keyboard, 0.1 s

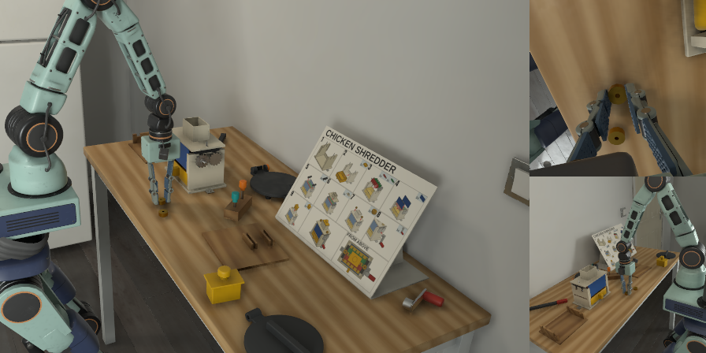R -249 798 1511, 0 100 -1, 86 0 50, 24. Base. Camera 827, 3 43 90, 100 -7 0

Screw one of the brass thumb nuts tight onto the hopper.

> r3 x24
